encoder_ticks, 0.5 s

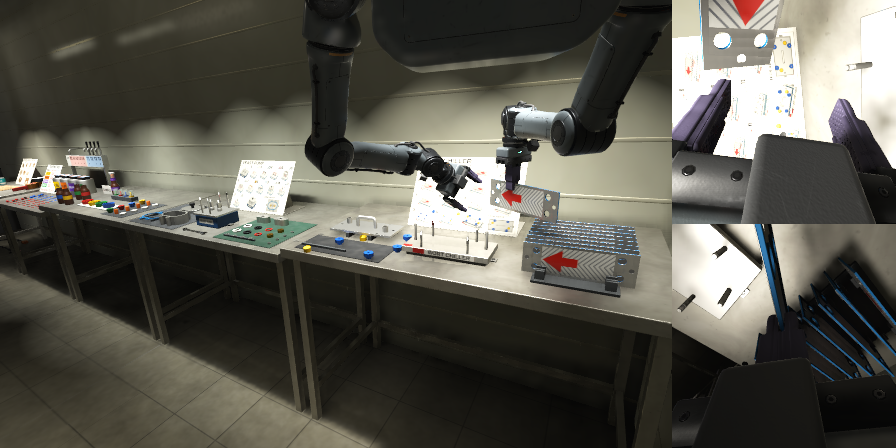R joints 25 -5 -15 72 11 -98 -33, 562 -130 222, -1 -1 -100, 61 -79 0, 3. L joints 17 17 -41 81 -22 -25 -64, 553 -4 197, 56 -57 -60, -43 42 -80, 94. Torso joints 715. Base. Camera -701 33 505, 90 31 -30, 30 -95 -8
2336,1992,1881,2862,2172,935,1673,3,2244,2246,1579,2974,1796,1768,1321,94,715,0,0,2048

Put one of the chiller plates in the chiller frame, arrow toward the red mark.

2456,1949,1895,2677,2204,994,1737,0,2325,2114,1529,2576,1808,2403,1136,94,715,0,0,2048
